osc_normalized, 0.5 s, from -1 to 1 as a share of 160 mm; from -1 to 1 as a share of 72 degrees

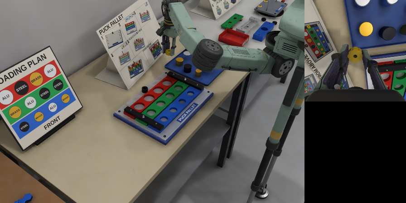R 703 95 96, 1 0 -100, -99 16 -1, 30. Base. Camera -58 1260 985, 45 -61 -66, -80 -60 1

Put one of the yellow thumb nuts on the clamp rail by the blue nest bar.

[-0.261, 0.659, -0.002, -0.001, 0.000, 0.349, 0.65, 0.000, 0.000, 0.000]
